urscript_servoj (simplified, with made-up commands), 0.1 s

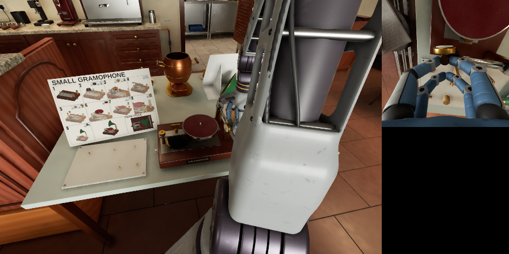R joints 52 15 128 0 38 -32, 553 -321 144, -1 1 -100, 94 -34 -1, 11, tips 19 -14 146, 18 13 146, -18 6 146, -18 -4 146. Torso joints 339. Base. Head -41 42. Camera 298 136 569, 56 -48 -67, -65 -76 0
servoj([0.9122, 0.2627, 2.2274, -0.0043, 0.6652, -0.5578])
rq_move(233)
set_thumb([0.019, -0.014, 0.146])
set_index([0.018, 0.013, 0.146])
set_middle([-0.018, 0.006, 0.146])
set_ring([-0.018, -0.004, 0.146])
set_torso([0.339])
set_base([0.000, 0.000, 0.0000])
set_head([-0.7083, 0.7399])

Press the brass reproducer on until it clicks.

servoj([0.9080, 0.2657, 2.2227, -0.0077, 0.6665, -0.7054])
rq_move(255)
set_thumb([0.019, 0.000, 0.140])
set_index([0.018, -0.009, 0.136])
set_middle([-0.018, -0.014, 0.135])
set_ring([-0.018, 0.016, 0.134])
set_base([0.000, 0.000, 0.0001])
